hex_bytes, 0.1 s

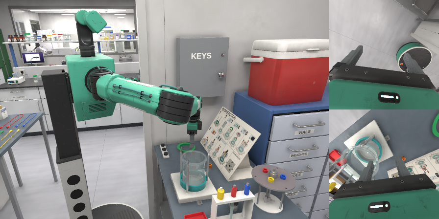R 130 522 922, 1 100 -1, 16 1 99, 58. L -283 606 1827, 0 100 0, 44 0 -90, 110. Base. Camera 736, -1 35 94, 100 2 0

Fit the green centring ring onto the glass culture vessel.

82F9188917FC7ED82C7A18027FC803800800800000800800800
